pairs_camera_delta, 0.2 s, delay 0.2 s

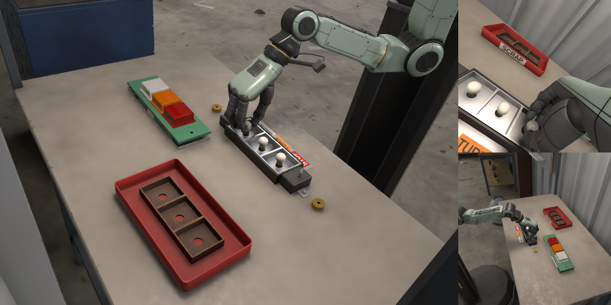R 47 -74 932, -10 75 65, -82 30 -48, 18, tips 20 37 148, 31 73 149, 8 75 150, -13 51 68. Base. Camera 597, 10 -75 -65

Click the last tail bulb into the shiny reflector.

grip=+8 thumb thumb_x=+0 thumb_y=-3 thumb_z=+0 index index_x=+0 index_y=+4 index_z=+0 middle middle_x=+0 middle_y=+4 middle_z=+0 ring ring_x=+0 ring_y=-1 ring_z=+4 | base forward=+0 left=+0 turn_left=+0.0
